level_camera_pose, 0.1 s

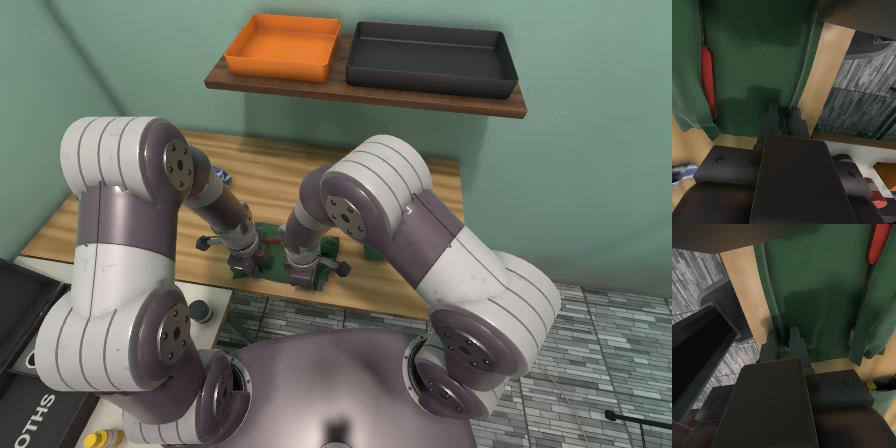R -68 683 288, -1 100 0, 17 0 99, 18. L -201 683 319, -1 100 -1, -17 -1 -99, 18. Base. Head -6 56. Camera 1456, 0 83 56, 100 0 0
R483671322499600500517500599018 L450671330499600499483499401018 B500500500 E500500

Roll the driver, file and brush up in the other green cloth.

R483671323499600500517500599010 L450671331499600499483499401010 E501500
